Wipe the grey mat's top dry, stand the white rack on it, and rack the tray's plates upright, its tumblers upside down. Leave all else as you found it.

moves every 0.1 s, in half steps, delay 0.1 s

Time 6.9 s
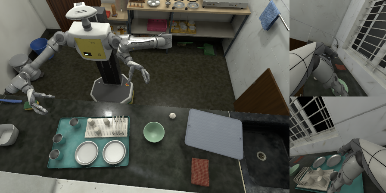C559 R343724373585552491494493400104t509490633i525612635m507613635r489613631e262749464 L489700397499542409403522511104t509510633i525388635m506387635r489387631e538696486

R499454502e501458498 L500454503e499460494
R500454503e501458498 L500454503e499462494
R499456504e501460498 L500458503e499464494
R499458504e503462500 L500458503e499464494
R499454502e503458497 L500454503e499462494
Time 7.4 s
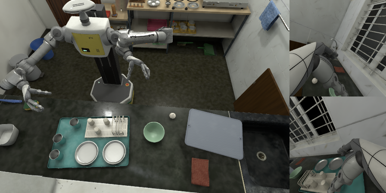C559 R343713373585552491494493400104t509490633i525612635m507613635r489613631e262738464 L489689397499542409403522511104t509510633i525388635m506387635r489387631e538684486

R499454502e503458497 L499454504e499462494
R499458502e501460498 L499456504e499464494
R500466503e502464501 L500464503e499466494
R500476503e503472503 L500476503e501472496
hold
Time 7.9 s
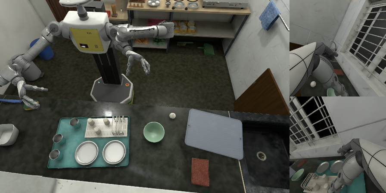C559 R343703373585552491494493400104t509490633i525612635m507613635r489613631e262727464 L489679397499541409403522511104t509510633i525388635m506387635r489387631e538673486

hold
R499498502 L499498502
hold
hold
hold
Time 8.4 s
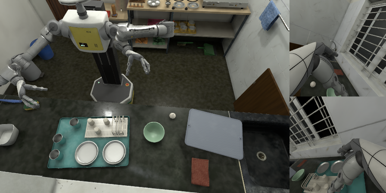C559 R343703373585552491494493400104t509490633i525612635m507613635r489613631e262725464 L488678396499542409403522511104t509510633i525388635m506387635r489387631e538672486

B501503501
B503509502
B505516503
B507522504
B509528505
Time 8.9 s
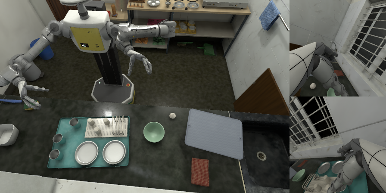C559 R348702371585551492495493400104t509490633i525612635m507613635r489613631e265725462 L493678395500541409403522511104t509510633i525388635m506387635r489387631e542672485

B511533507
B512539508
B514544509
B515549510
B517554511
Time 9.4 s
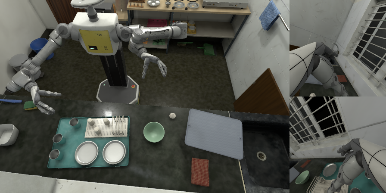C559 R371702362586551494497493400104t509490633i525612635m507613635r489613631e284725451 L516678390502541409403522508104t509510633i525388635m506387635r489387631e561672481

B518558512
B520562512
B520565513
B521568513
B521570514
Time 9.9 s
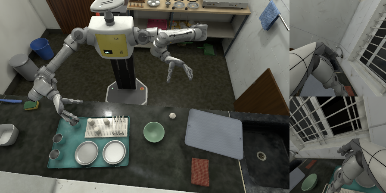C559 R410703348586551498502493400104t509490633i525612635m507613635r489613631e318725434 L553678382506542409403522504104t509510633i525388635m506387635r489387631e592672476

B522572515
B522573516
B523573515
B523573514
B523573514
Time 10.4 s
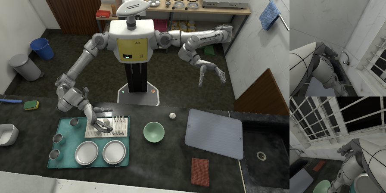C559 R457703334586552503507494400104t509490633i525612635m507613635r489613631e359725415 L597679376511542410402522499104t509510633i525388635m506387635r489387631e631672471

B523573515
B522571515
B521569514
B521566513
B519562512
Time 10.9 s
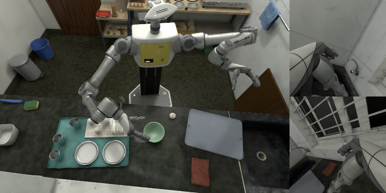C559 R504703321585552507512494401104t509490633i525612635m507613635r489613631e402725398 L643680370515542411402521494104t509510633i525388635m506387635r489387631e670672469

B518558512
B517555511
B516551510
B514547510
B513542509
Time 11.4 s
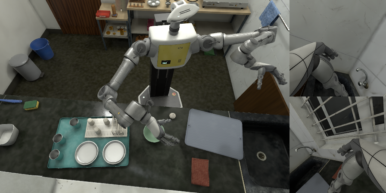C559 R540701316585552510516493402104t509490633i525612635m507613635r489613631e436725387 L677678372519542411403521489104t509510633i525388635m506387635r489387631e702672467

B512535507
B510529505
B507523504
B505517504
B503511503
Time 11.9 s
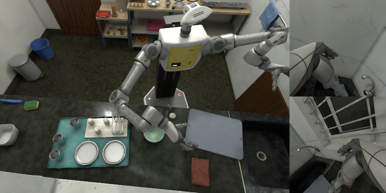C559 R560702312585552512518493402104t509490633i525612635m507613635r489613631e457725381 L695679370521542411403522487104t509510633i525388635m506387635r489387631e720672468

hold
hold
hold
hold
hold
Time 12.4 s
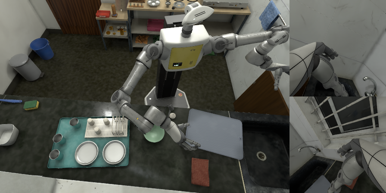C559 R561702312585551513519493402104t509490633i525612635m507613635r489613631e460725380 L696678370521541412403522487104t509510633i525388635m506387635r489387631e723672469

hold
hold
hold
hold
R497498503
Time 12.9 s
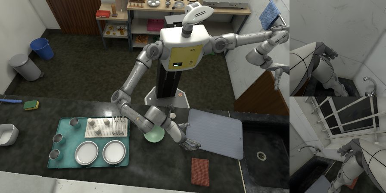C559 R562702312585552513519493402104t509490633i525612635m507613635r489613631e460725380 L697678370521542412403522487104t509510633i525388635m506387635r489387631e723672469

hold
R497494510500500503500 L494504498t500497501i500503501m500503500r500503500
R490482525501500511500 L480514486504504498500t501494501i500507501m500507500r500507500
R482468545501500521500 L462526471508508499500t501491500i500509500m500510500r500509500e504548431
R477456564500498531500 L446536459511510499500t502490500i500510499m500510500r500510500e496542409
R472450575502498535500 L432544450513512497500t502491499i500509499m500510500r500510500e488524400
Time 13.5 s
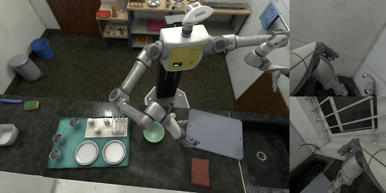C559 R560700316581558513519495402104t509490633i525612635m507613635r489613631e457720380 L693682367519544412403523490093t510503634i525395636m506394635r489394631e724677462

R470444581502498538500 L428548446514514496500t502491500i500510500m500510500r500511500e481510402
R469444583503498541500 L427548443515516497500t502490500i500510500m500511500r500511500e475502407
R472444583503498541500 L429550445515516497500t502490500i500510500m500511500r500511500e470498411
R476452574502498535500 L429550445515514497500t502490500i500505500m500506500r500505500e467488414
R480460559501498527500 L429550445515514497500t501496500i500505500m500505500r500505500e462480417
